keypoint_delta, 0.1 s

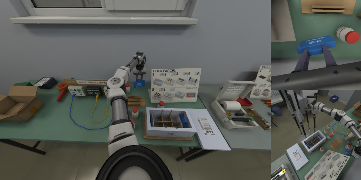R 36 520 677, 0 100 1, -98 0 -21, 36. Base. Camera 658, 0 70 72, 100 0 0

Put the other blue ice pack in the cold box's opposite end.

R502463493495500490505500510 B500500500
